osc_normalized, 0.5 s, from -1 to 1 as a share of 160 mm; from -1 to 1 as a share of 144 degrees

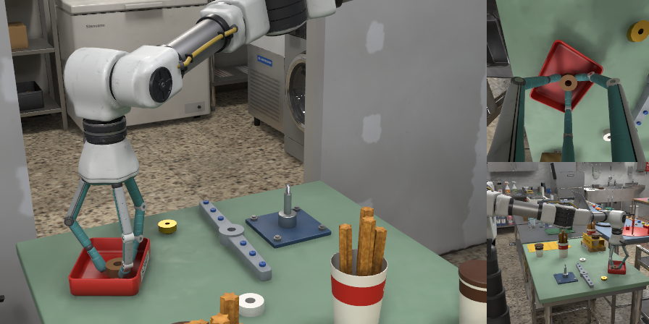R 718 -47 16, 0 0 -100, -95 30 0, 32, tips 0 -22 199, 19 12 199, -18 11 199. Base. Camera 784 868 522, -26 -90 -36, -96 28 -1

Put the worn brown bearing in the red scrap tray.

[0.002, 0.001, 0.153, 0.000, 0.000, 0.000, 0.56, 0.000, -0.059, 0.006, 0.089, 0.051, 0.020, -0.078, 0.038, 0.015, 0.000, 0.000, 0.000]
